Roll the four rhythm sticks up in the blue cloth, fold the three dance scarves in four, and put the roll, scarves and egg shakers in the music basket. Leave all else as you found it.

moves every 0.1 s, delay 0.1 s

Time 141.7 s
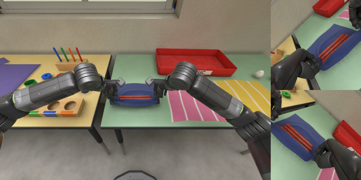C547 R528611338496599486482513598000t513550620i518561626m504555624r488553621l472555610e601590288 L473611337505599487484487402000t517456622i522443626m504445624r488449621l472447609e395575289 E500540

R500497506497500499500 L500496507
R500497506497500499500 L499497507498500501500
R500498507497500499500 L499498507497500501500
R500499507497500500500 L500499507497500500500e505494505
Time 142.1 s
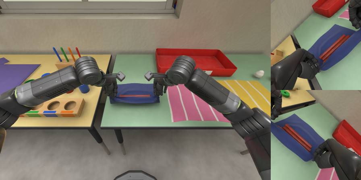C547 R528610341496598483482516597000t513550620i518561626m504555624r488553621l472555610e599589290 L473610340504599483483484403000t517456622i522443626m504445624r488449621l472447609e396574290 E500540

R500499508497500500500 L501499508497500500500
R500499508497500499500 L500499508497500501500
R500499508497500499500 L500500508497500501500
R500500508 L500500508497500500500
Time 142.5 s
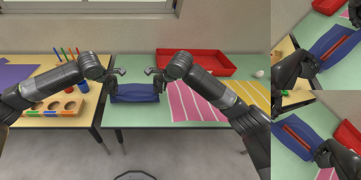C547 R528609344497597478482522596000t513550620i518561626m504555624r488553621l472555610e596587293 L473609344503598478483479404000t516456622i522443626m504445624r488449621l472447609e399572293 E500540

R500500507498500500500 L500499507498500500500
R500500506498500500500 L500499505498500501500
R500500504 L500500504
hold
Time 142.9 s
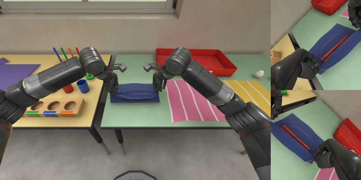C547 R528609347497597475482524595000t513550620i518561626m504555624r488553621l472555610e594587294 L473609346503597475483476404000t516456622i522443626m504445624r488449621l472447609e401572294 E500540

Rr500499500
R500500499 L500500499
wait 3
R500500499499500499500
L500500498
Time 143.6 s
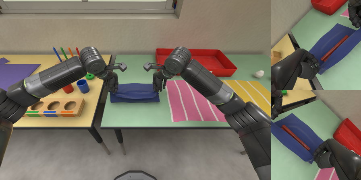C547 R528609347497597475482524595000t513550620i518561626m504555624r488552621l472555610e594587294 L473609347502597475483476404000t516456622i522443626m504445624r488449621l472447609e401572295 E500540

R500500499500500500500
hold
hold
hold
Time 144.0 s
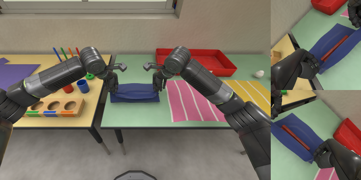C547 R528609347498597475483524595000t513550620i518561626m504555624r488552621l472555610e594586294 L473609346502597475483476404000t516456622i522443626m504445624r488449621l472447609e401572294 E500540

R500500501499500500500 L500499502499500500500
R500499504498500500500 L500498505498500500500
R500498507497500500500 L500498507497500500500
R500498508497500499500 L500499508496500500500
R500498509497500499500 L500499509496499500500
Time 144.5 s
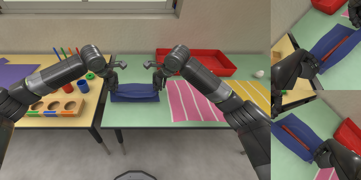C547 R528609349498596472483527595000t513550620i518561626m504555624r488552621l472555610e593586295 L473609348502596473484473405000t516456622i522443626m504445624r488449621l472447609e403571296 E500540

R500499509496500499500 L500499510496499501500
R500500509496500500500 L500499510496500501500
R499500509496500500500 L500500509496500501500
R500501509496500499500 L500502509496500501500
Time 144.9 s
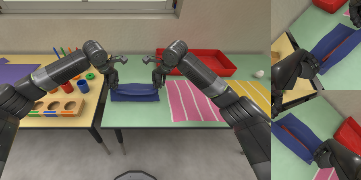C547 R528608353499594467483532593000t513550620i518561626m504555624r488552621l472555610e589583298 L473608352502594467484467407000t516456622i522443626m504445624r488449621l472447609e407570298 E500540

R500503509495500499500 L500503509495500501500
R500505509495500499500 L500505509495500501500
R500507509495500499500 L500507509495500501500
R500509508495500499500 L500508509495500501500
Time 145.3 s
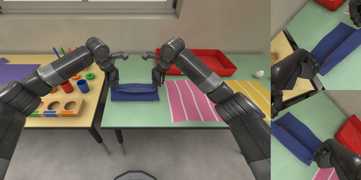C547 R528609357500591460483540590000t513550620i518561626m504555624r488552621l472555610e584581301 L473609356501591459485460410000t516456622i522443626m504445624r488449621l472447609e413569301 E500540

R500509508495500499500 L500509508495500501500
R500509507495500499500 L500510507495500501500
R500510507495500499500 L501510506495500501500
R500511506495500499500 L501510506495500501500
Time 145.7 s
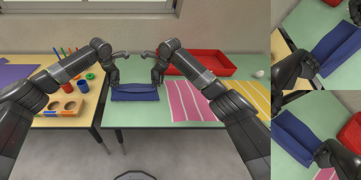C547 R528613360501588453484547587000t513550620i518561626m504555624r488552621l472555610e579580303 L473613360499588452485453413000t516456622i522443626m504445624r488449621l472447609e418570303 E500540

R500510505495500499500 L500509505494500501500
R499509504494500498500 L500509505494500501500
R499509504494500498500 L500510504494500501500
R499510504494500499500 L500511503494500501500
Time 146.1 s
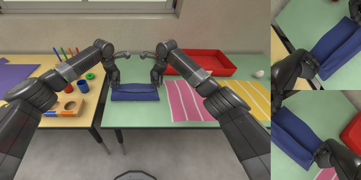C547 R528617362503584445485554582000t513550620i518561626m504555624r488552621l472555610e573578305 L473617362498583445486445417000t516456622i522443626m504445624r488449621l472447609e425570305 E500540

R500511503494500499500l500499500 L500511503494500501500
R501511502495500499500 L500510503495500502500
R500510501496500499500 L500509502496500501500
R500508501496500499500 L500508501496500501500
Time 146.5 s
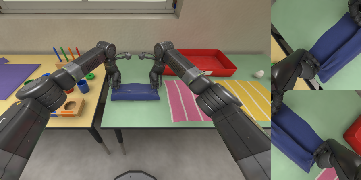C547 R528620363504579439485561578000t513550620i518561626m504555624r488552621l472554610e568577306 L473620363497579439487439422000t516456622i522443626m504445624r488449621l472447609e430570306 E500540

R500506500497500499500 L500507500
R500503500 L501504499499500501500
hold
L500500499500500500500
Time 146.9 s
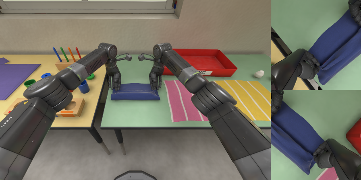C547 R528623364505577436486564575000t513550620i518562626m504555624r488552621l472554610e565576307 L473623363496576436488436424000t516456622i522443626m504445624r488449621l472447609e434570307 E500540

hold
hold
hold
hold
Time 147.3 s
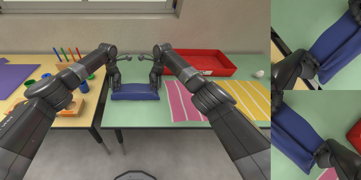C547 R528623364505577436486564576000t513550620i518562626m504555624r488552621l472554610e565576307 L473623363496576436488436424000t516456622i522443626m504445624r488449621l472447609e434570307 E500540

hold
hold
hold
hold
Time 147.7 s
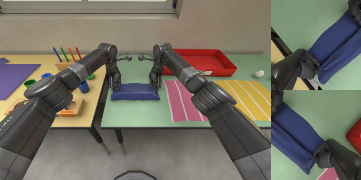C547 R528623364505577436486564576000t513550620i518562626m504555624r488552621l472554610e565576307 L473623363496576436487436424000t516456622i522443626m504445624r488449621l472447609e434570307 E500540

R500502500 L500501500
R500503501499500500500 L500502501
R500503501 L500503502
R500503501 L500503502
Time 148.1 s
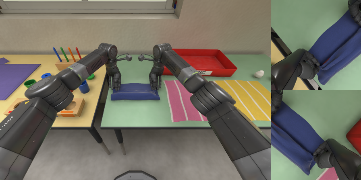C547 R528624364505576435486565575000t513550620i518562626m504555624r488552621l472554610e563575307 L473623364497576436487436424000t516456622i522443626m504445624r488449621l472447609e435570307 E500540

R500503501 L500503501
R500503501 L500503501
hold
Li498517493
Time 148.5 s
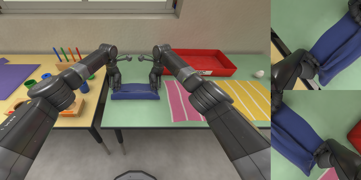C547 R528625365505576435486565575000t513550620i518562626m504555624r488552621l472554610e562575307 L473624365497576436487436424000t516456622i522443626m504445624r488449621l472447609e436570307 E500540

L500501499
hold
hold
Ll500501500
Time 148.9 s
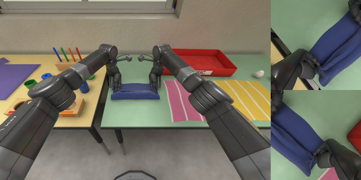C547 R528625365505576435486565575000t513550620i518562626m504555624r488552621l472554610e562575307 L473624365496576436487436424000t516456622i523444625m504445624r488449621l472447609e437570307 E500540

R500499499t505517491i502479492m501494497r500501500l500501500 L500500499t502482492i497514495m500505498r500499500l501500500
R500498499t503504498i503486495m501498499r500504501l500504500 L500499499t501494497i497507497m500501499r500496500l500496500
Rt502488504i503496499m500503501r500508501l501506500 L500498499t500507501i498499499m500496500r500491500l500492500
R500498499t500485504i502497499m500504501l500505500 L500498499t500509503i499498500m500496501r500493500l500495500
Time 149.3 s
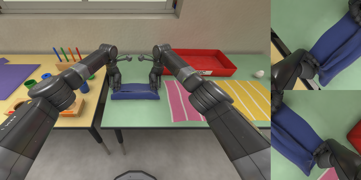C547 R528624365505576435486565575000t515550620i520561626m504555624r488554622l472556610e562575307 L473624365496576436487436424000t515456622i521443626m504445625r488447621l473445609e437570307 E500540

R499497499t500479504i500502499m500509501r500508500l500508500 L500498498t500515503i500493500m500492501r500491500l500494500
R499497499501500500500t500489502i500502500m500503501r500502500l500504500 L500498498t500509502i500495501m500496501r500496500l500495500
R500498499t500491501i500507500m500506500r500506500l500507500 L499498499t500508500i500493500m500493500r500493500l500492500
R501499499m500504500l500505500 L499498499499500499500m500496500l500493500
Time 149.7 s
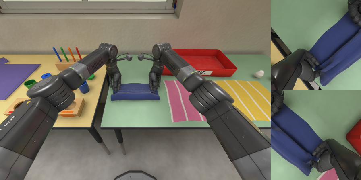C547 R528623365505577436486564576016t515531624i521561625m504562625r488562622l472563610e562575307 L473623364496576436487436424016t515469625i521438626m504438625r488438621l472438609e436570307 E500540

R500499499 L500499499
Rt500499500
hold
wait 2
R500498500501500500500t500499500i500501500m500501500r500501500l500501500 L500499500502500500500t500501500m500499500r500499500l500499500
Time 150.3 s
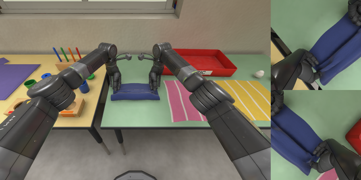C547 R528623365505577436486564576023t515528625i521566625m504566625r488566622l472568610e563575307 L473623364497576435487435425023t515472624i521434625m504434625r488434621l472432609e436570307 E500540

R500496501503500501500t500498500i500502500m500502500r500502500l500502500 L500496501504501500500t500502500i500498500m500498500r500498500l500498500
R501495502505500501500 L500495502505501500500
R501495503505499501500 L500494503506500500500
R501495505506499501500 L500495505507500500500
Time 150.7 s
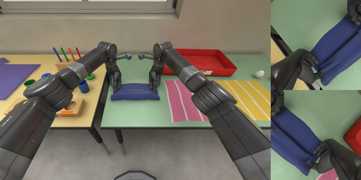C547 R528621366504579439486560578026t515526625i521567625m504568625r488568622l472570610e565575307 L473621365496579439486439422026t515474624i521432625m504432625r488432621l472430609e434570307 E500540

R500496507506500501500 L499495507507500499500
R500497507506500501500 L500496508506500499500
R500497508507500501500 L500497508506500499500e495496500
R500496507507500502500e509499499 L500497507507500499500
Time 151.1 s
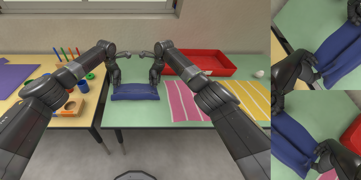C547 R528620369503584446484554583027t515526625i521568625m504568625r488568622l472570610e567575306 L473620369497584447486447417027t515474624i521432625m504432625r488432621l472430609e431569307 E500540

R500496505507500502500t500501500i500499500m500499500 L499496505507500499500t500499500i500501500m500501500l500501500
R500495504508500502500 L500494503508500498500
R501495502509500501500t500502500i500498500m500498500r500499499l500499500 L500494501509500498500r500501500
R501493500510501502500t500505499m500499500 L500493501510500498500t500495499i500502499m500501499l500501500
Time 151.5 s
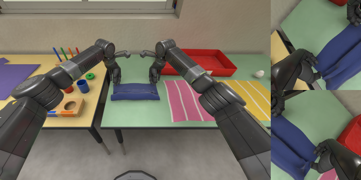C547 R528618372501590455483544588025t515527625i521567625m504567625r488568622l472570610e571576306 L473618372499590456485456411025t515473624i521433625m504433625r488432621l472431609e427568306 E500540

R500491500510500502500t500502500m500498500r500498500l500498500 L500491500510500498500t500498500i500502500m500502500l500502500
R500490499509500502500t500504499i500498500m500499500 L500491499509500498500t500496499i500502499r500502500
R500491499508500501500t500499500i500501500m500501500 L499492499508500499500t500501501i500500501
R501493499506500501500i500499500m500499500 L499493499506500499500t500498500i500501500
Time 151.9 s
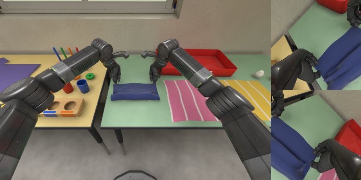C547 R528614373499595469482530594020t515531624i521565625m504565625r488566622l472568610e579579303 L473614372501595469484470406020t515470624i521435625m504435625r488434621l472433609e419569303 E500540

R500494499505500501500 L500494499505500499500t500493498i500503499m500501499
Rm500499500 Lt500501500i500501500m500501500
hold
L500500499
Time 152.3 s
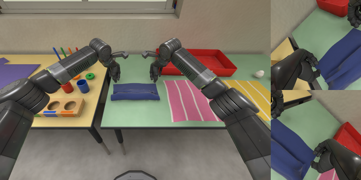C547 R528612373498596473482526595021t515529624i521565625m504565625r488566622l472568610e581579303 L473613373502596473484474405018t515469624i521436625m504436625r488435621l472433609e417569303 E500540

hold
Lm500499500
R498500497t500501500i500499500r500499500l500499500 L502499497t500499500m500500499r500501500l500501500
R495499494498499501500t501505499i500497499m500499499 L505499494499500499500m500501500
R491498490497498501500t500501500i500499500m500499500r500498500l500498500 L509498491497501499500i500501500m500501500r500502500l500502500
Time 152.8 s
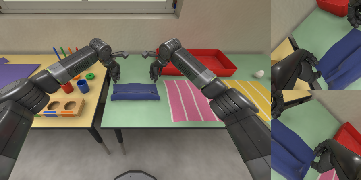C547 R528612373498596473482526595021t515529624i521564625m504565625r488566622l472568610e580579302 L473613372502596473484474405021t515471624i521436625m504435625r488435621l472433609e417569303 E500540

R488498488496498501500t501506498i500497499m500498499 L511498488496502499500t501494499i500504499m500502500
R487498487496498501500t500499501i500500501m500499501r500498500l500498500 L513498487495503499500t500499500i500501500m500501500r500502500l500502500
R487499486495498501500t500503500i500499500m500499500 L513498486495503499500t500492498i500504499m500502499
R488499485494497501500t501510497i500495498m500498499r500498500l501498500 L512499486495502498500t499501500i500501500m500502500l500502500
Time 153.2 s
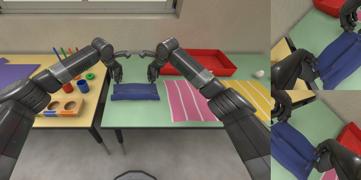C547 R523612368497595468479531593015t516533624i521562625m504563625r488563622l472565610e578579303 L478612367503595467481469407015t516467624i521438625m504437625r488437621l472435609e419569303 E500540

R488499486494497501500t500499500i500499500m500499500 L511499486494502498500t500497500i500502500m500501500r500501500
R490499486494497502500t500505499i500496500m500498500r500498500l500497500 L509500486494503498500t501492498i500504499m500502500r500502500l501502500
R492500487495498502500t499494502i500503501m500500501r500498500 L508499487494503499500t500502501i500499501m500499501
R495501487495498501500t500499501i499500500r500497500l500497500 L506500487495503499500t500496499i500503500m500502500r500503500l500502500
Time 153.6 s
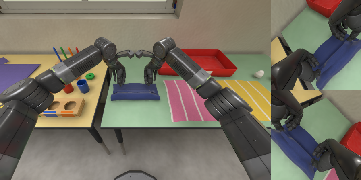C547 R519611363497592461475537589010t516536623i521560625m504562625r488562622l473564610e577580303 L482611363504592461477463410009t515464623i521440625m504439625r488438621l472437609e420570304 E500540

R496501488494497501500t500507498i500496499m500497499 L504500488495502499500t499504502i500499501r500501500
R498503488494498501500t500499501i500499501m500498500r500498500l500498500 L501504488494502499500t500500501i500501499m500501499r500503500l500503500
R499508488494499500500t500501500i501500500m500499500 L501508488494501500500t501492498i500505498m500503499l500502500
R500512489495500498500t501508498i500497499m500498500r500498500l500498500 L501512490495500501500t500501500i500501500m500501500l500502500
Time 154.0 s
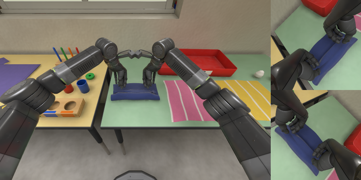C547 R517611358497588454472544585004t516539623i521557625m504560624r488559622l472561610e576581303 L484611358504589454474456414008t515464624i521441625m504440625r488441621l472439609e420570304 E500540

R500514493496500498500t500500501i500498500m500497500 L501514493496500501500t501494498i500503500m500502500e502502500
R500513496497500499500t500508497i499495498m500498499 L500514496497500501500t499504502i500498502m500500501
R500511498t499495502i500502501m500499501 L499511498t500499500i500500499
R500507499t500504499i500498500m500499500 L500507499t501490496i500505498m500503499
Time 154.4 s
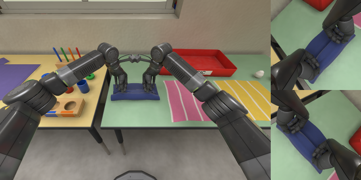C547 R517616355499586448473549582001t516541623i521556625m504557625r488557622l472559610e575583303 L484616355502586449474451417002t516460623i521444625m504442625r488443621l472441609e421572304 E500540

Rt501512496i500494498m500496499 Lt500501500i500501500m500502500
Rt500498501i500501500m500499500r500499500l500499500 L500501499
Rt499494502i500502501r499500500l500500499
hold
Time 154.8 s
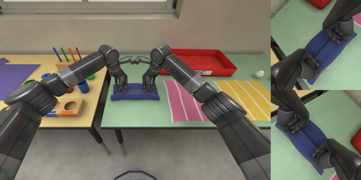C547 R517618355499585448473550582000t515543623i521556624m504555624r488556622l472558610e575584303 L484618355502586448474451417002t515461623i521444625m504444625r488443621l472441609e421573304 E500540

Rt500496501r500501500l500501500
R500501500 L500500500
R500501502 L500500503
R500501504 L500501505
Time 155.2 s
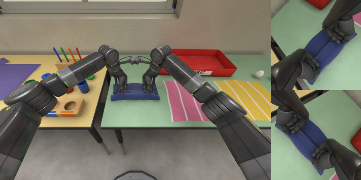C547 R517618355499585448473550582004t515538624i521557625m504556625r487557622l472559609e575584303 L484618355502586448474451417003t515462624i521444625m504444625r488443621l472441609e421573304 E500540

R500500506 L500501506
R500501506 L500501505
R500501505 L500501505499500500500
R500501505 L500501506
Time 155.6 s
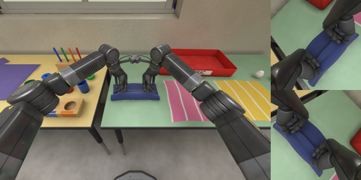C547 R517619357499585448473550582004t515537624i521557625m504556625r488557622l472559609e573582303 L484618357502586448474450417003t515462624i521444625m504444625r488443621l472441609e423572304 E500540

R500501506 L500501506
R500501506 L500501505
R500502505 L500502505
R500502505 L500502505
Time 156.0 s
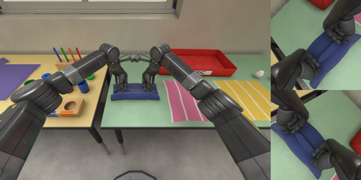C547 R517619360499585448472550582004t515537624i521557625m504556625r488557622l472559609e571581304 L484619360502585447474450418003t515462624i521444625m504444625r488443621l472441609e426572305 E500540

R500502505 L500502505
R500502505 L500502505
R500502505 L500502505
R500502504 L500502504
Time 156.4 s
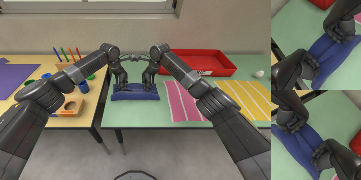C547 R517620362499585448472550582004t515537624i521557625m504556625r488557622l472559609e570581305 L484620362502585447474450418003t515462624i521444625m504444625r488443621l472441609e427572306 E500540

R500501502 L500501502
hold
hold
L500501499
